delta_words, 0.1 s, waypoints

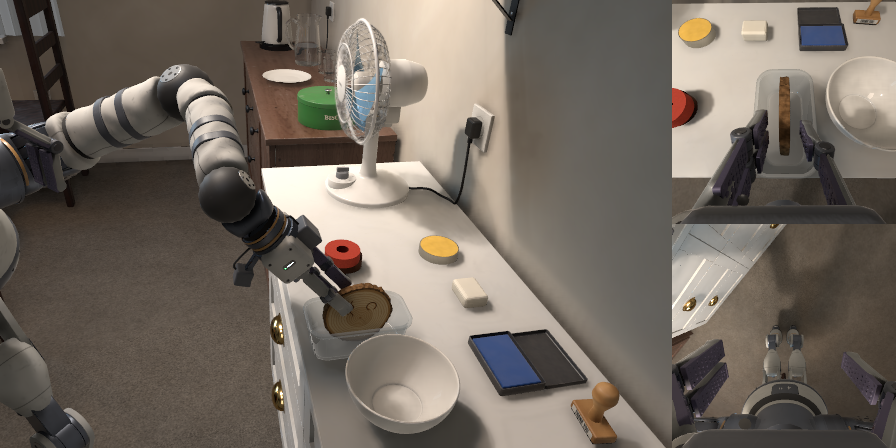R -353 280 461, 0 100 0, -54 0 -84, 120. L 26 471 575, 63 77 15, 22 1 -98, 36. Camera 1371, 3 52 85, 100 -5 0

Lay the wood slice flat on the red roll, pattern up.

R right 0 L left 1 up 1 tipright 1 close 25
